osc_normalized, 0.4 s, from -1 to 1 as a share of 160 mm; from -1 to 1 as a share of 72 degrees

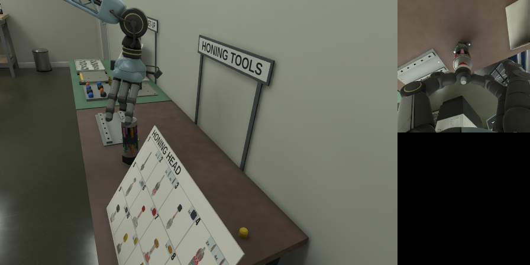R 620 -209 227, -9 9 -99, -91 -41 4, 27, tips 0 -27 157, 30 95 176, 0 24 160, -30 95 176. Camera 15 -759 580, 80 36 -48, 45 -89 9

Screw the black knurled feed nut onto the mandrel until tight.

[-0.004, 0.005, -0.003, 0.001, -0.004, -0.606, 0.84, 0.000, 0.000, 0.000, 0.000, 0.000, 0.000, 0.000, 0.000, 0.000, 0.000, 0.000, 0.000]
